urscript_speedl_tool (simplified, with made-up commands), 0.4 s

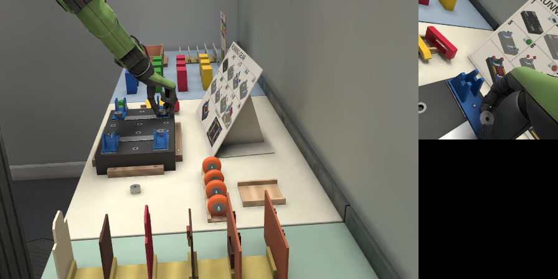R -165 485 1378, -1 100 -1, 82 1 58, 17, tips 14 30 124, 24 61 125, 6 62 125, -10 40 59. Base. Camera 566, -1 39 92, 100 3 0

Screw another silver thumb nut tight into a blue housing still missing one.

speedl(in_tool([-0.001, 0.002, -0.003, 0.01, 0.02, 1.30]), a=5)
rq_move(252)
set_thumb([0.001, 0.002, -0.002])
set_index([0.000, 0.000, 0.000])
set_middle([0.000, 0.000, 0.000])
set_ring([0.000, 0.002, -0.004])
set_base([0.000, 0.000, 0.000])
